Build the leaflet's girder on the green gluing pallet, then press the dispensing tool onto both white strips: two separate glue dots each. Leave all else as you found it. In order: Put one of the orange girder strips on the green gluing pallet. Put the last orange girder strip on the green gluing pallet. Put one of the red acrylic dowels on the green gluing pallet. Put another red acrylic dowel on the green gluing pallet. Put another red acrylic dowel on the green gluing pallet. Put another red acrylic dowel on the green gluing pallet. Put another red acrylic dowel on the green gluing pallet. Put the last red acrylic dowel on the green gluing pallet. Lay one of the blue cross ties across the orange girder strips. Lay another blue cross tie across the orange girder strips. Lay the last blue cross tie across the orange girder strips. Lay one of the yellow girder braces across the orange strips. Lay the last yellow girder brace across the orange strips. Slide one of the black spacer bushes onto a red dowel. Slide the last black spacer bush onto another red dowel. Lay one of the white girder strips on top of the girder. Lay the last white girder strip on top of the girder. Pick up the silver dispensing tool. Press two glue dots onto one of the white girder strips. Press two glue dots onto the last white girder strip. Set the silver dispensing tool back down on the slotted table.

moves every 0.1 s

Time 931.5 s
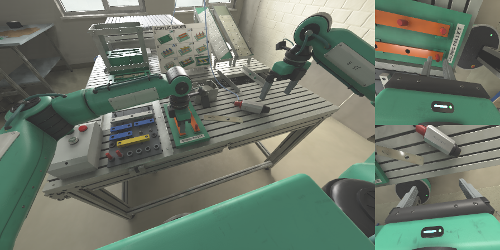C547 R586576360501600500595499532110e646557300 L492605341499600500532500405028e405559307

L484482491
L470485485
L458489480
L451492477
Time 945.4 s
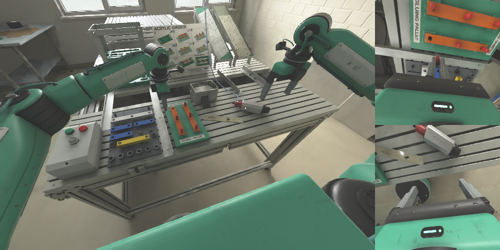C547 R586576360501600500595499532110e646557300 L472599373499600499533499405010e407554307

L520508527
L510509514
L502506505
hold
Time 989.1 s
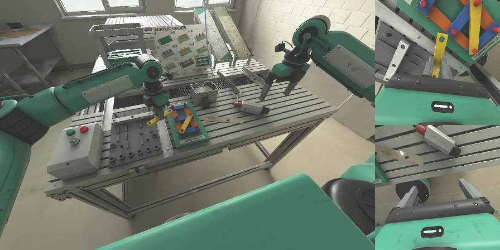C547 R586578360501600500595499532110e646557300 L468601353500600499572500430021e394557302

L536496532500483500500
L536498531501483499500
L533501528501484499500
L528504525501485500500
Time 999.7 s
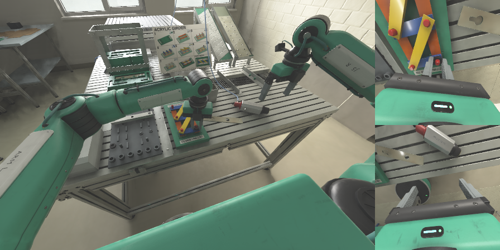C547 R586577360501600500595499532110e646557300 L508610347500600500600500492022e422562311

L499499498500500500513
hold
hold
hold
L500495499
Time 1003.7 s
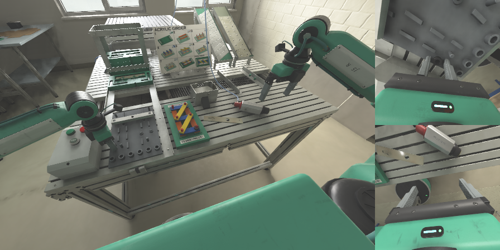C547 R586578360501600500595499532110e647557300 L419618326501600500565499424035e352568260

hold
L499499499500500500500
hold
L500498499
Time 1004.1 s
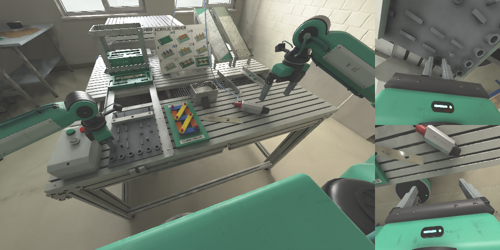C547 R586578360501600500595499532110e647557300 L419618326501600500565500424022e352568260

L500492499
L501484500
L506479505
L513478511
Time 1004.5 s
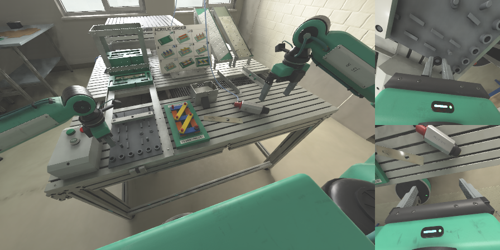C547 R586577360501600500595499532110e647557300 L420613327501600500565500424022e353565262

L524480520
L532483528e526490538
L536486532e533490542
L538488533e535494540
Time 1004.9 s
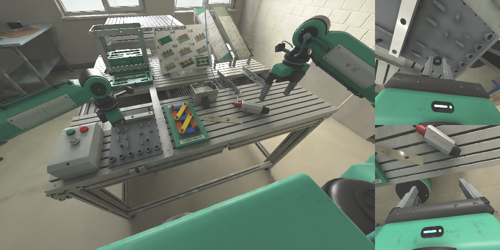C547 R586578360501600499595499532110e646557300 L432606339500600499565499424022e363562277

L538491533e536495537
L537493533e537495534
L538493533
L538494533
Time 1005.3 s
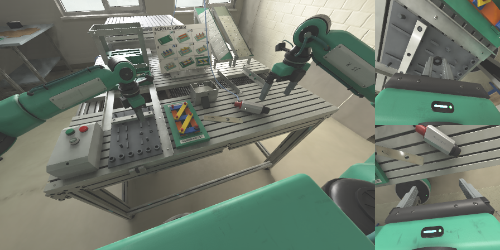C547 R586577360501600500595499532110e646557300 L447602352500600499565499424022e379558292

L538495533
L538496534
L538498534
L537499533e550495522
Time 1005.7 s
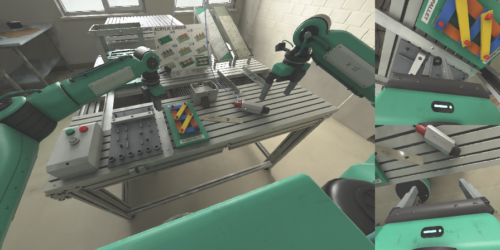C547 R586577360501600500595499532110e646557300 L463600367500600499565499424022e399557304

L534501531e549494517
L530502527e545496513
L520506518
L510508509
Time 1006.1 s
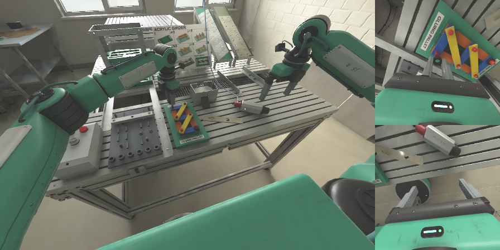C547 R586577360501600499595499532110e646557299 L478602380500600500565500424022e416555310

L502506503
hold
hold
hold
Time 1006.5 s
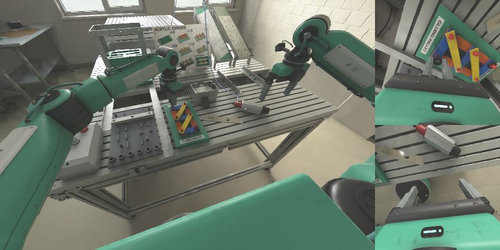C547 R586577360501600500595499532110e646557300 L479604381500600500565500424022e417556310

hold
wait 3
L498501498499500501500
L497502498
L498504499500500501500
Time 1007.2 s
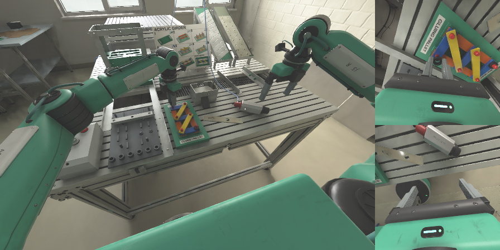C547 R586577360501600500595499532110e646557300 L478604381499600499565500424022e418557310

L499504499
L500504498
L500504498
L499504499
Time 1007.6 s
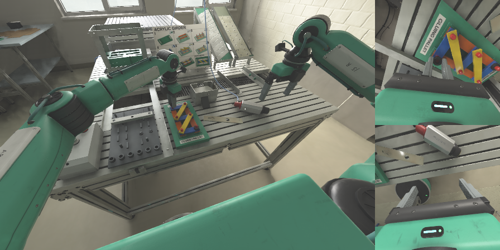C547 R586577360501600500595499532110e646557300 L478607381499600499565500424022e418558310

L499504499
L499504499
L499504499
L499504499
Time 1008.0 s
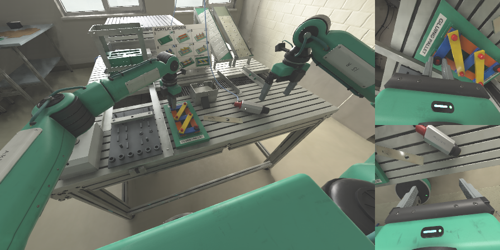C547 R586577360501600500595499532110e646557300 L478609381499600499565500424022e418559310

L499504498
L499504498
L500502499
L500500499
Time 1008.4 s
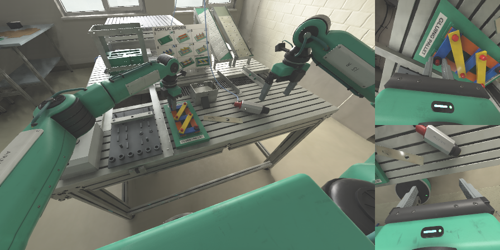C547 R586577360501600500595499532110e646557300 L478611381499600499565500424022e418560310

hold
hold
L499500499500500500513
hold
hold
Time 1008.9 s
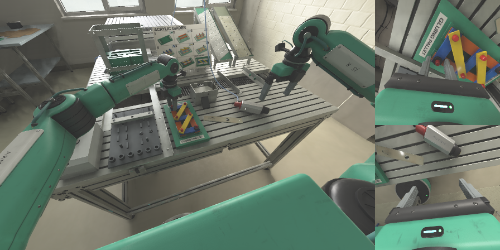C547 R586577360501600500595499532110e646557300 L478611381499600499565500424035e418560310

hold
L500495498
L500488498
L495483497500501500506
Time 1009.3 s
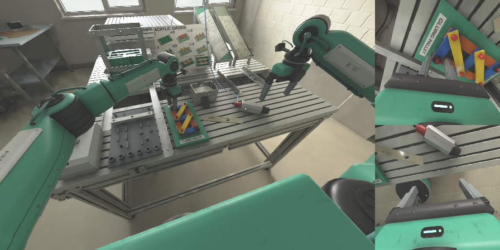C547 R586577360501600499595499532110e646557300 L478608381499600499565500424035e418559310

L485484495500503500500
L472489491500506499500e474494494
L460492487500509499500
L453494485501510499500
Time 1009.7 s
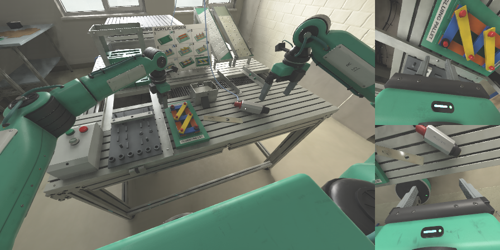C547 R586577360501600499595499532110e646557300 L467604378499600500558500419041e407557307

L450497484501510500500
L450500484500511500500
L450501484499511500500e462503480
L451504485499510500500e464500479
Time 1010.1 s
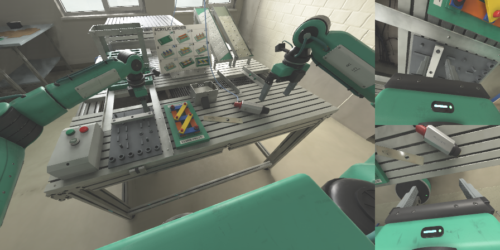C547 R586578360501600500595499532110e646557299 L444604370500600500543500410041e388559298

L453506485500510500500
L462508488500508500500
L474509492500506499500
L486509495
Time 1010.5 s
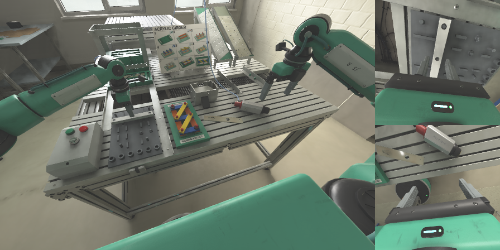C547 R586577360501600500595499532110e646557300 L430608366501600500533500406041e376560290

L495504497500501500500
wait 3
L499499499
hold
hold
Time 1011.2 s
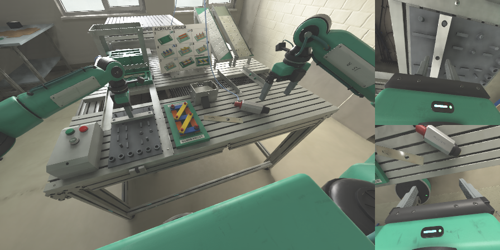C547 R586577360501600500595499532110e646557300 L429608366500600500532500405041e375560289

L499504499
L498510498500501501500
L498513498
L499511499
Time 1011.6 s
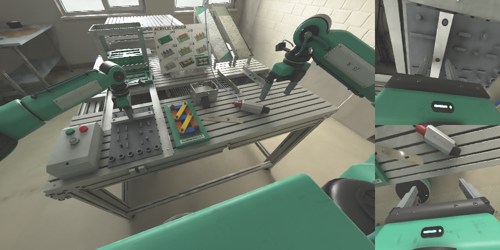C547 R586577360501600500595499532110e646557300 L429612366499600500532500405041e375562289

L500505499
hold
L500499499
L499499499501500500460
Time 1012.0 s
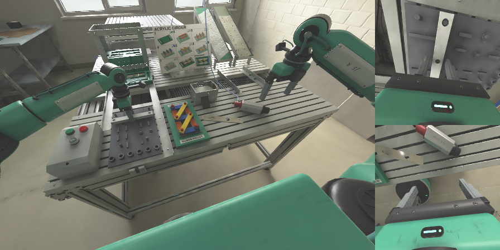C547 R586577360501600500595499532110e646557300 L429613366499600500532500405041e375563289

hold
hold
L500499499
L500498499
L500491499
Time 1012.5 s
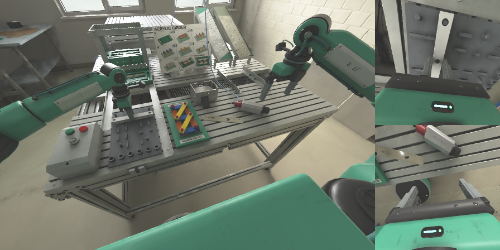C547 R586577360501600500595499532110e646557300 L429613366499600500532500405025e375563289

L500484499500499500500
L505481499500495500500
L511483498499490500500
L520487498499486500500
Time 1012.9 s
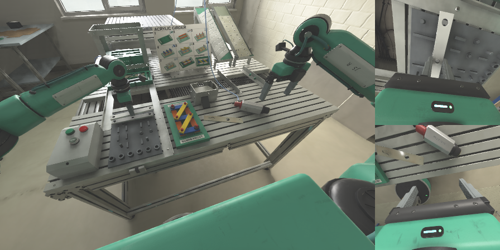C547 R586577360501600500595499532110e646557300 L431607366499600500539500408025e377560290

L527489499500483500500e515494511
L530490499500482500500e517494512
L531491498500481500500e519497513
L531494498500481500500e520500513
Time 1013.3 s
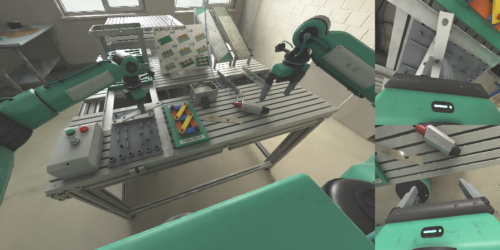C547 R586578360501600499595499532110e646557299 L445603366499600500565500424025e383558295

L531495499500481499500e519497512
L531495499500481499500e522498513
L531495499500481500500e522499512
L531496499500481500500
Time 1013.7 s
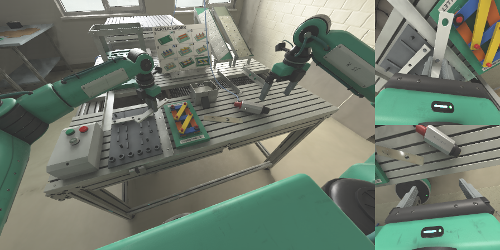C547 R586577360501600500595499532110e646557300 L459601366499600500584500445025e392557300

L531497498500481500500
L532497498500482500500
L532497499500482500500
L531497499500481500500
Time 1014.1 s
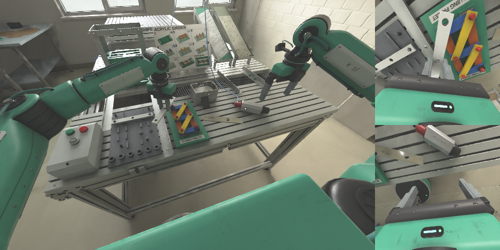C547 R586577360501600500595499532110e646557300 L473600366499600500596500471025e402557305

L531498498500481500500
L531499498500481499500
L532499498500481499500e527498509
L531500499500481500500
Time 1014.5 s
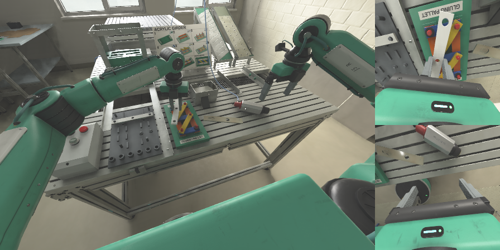C547 R586577360501600500595499532110e646557300 L487600366500600499600500499025e412557309

L531500499501481500500
L530502499501482500500
L527503499500484500500
L519506498500488500500
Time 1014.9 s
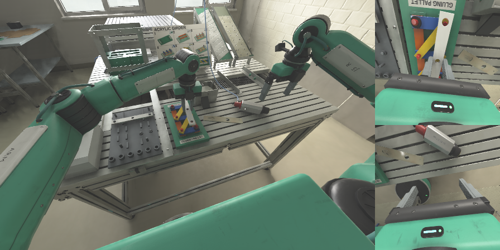C547 R586577360501600500595499532110e646557300 L498602367500600500597500522025e423557311

L510507498500493500500
L503505499500497499500
hold
hold
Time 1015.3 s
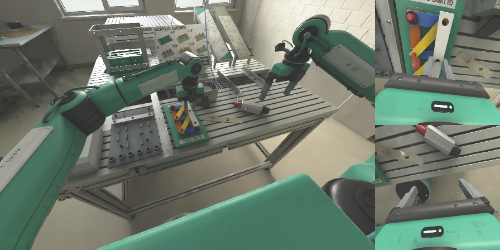C547 R586577360501600500595499532110e646557300 L501604367500600500596500529025e425558312

hold
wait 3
L500500498500499501500
L501501498501497501500
L502502498501497501500
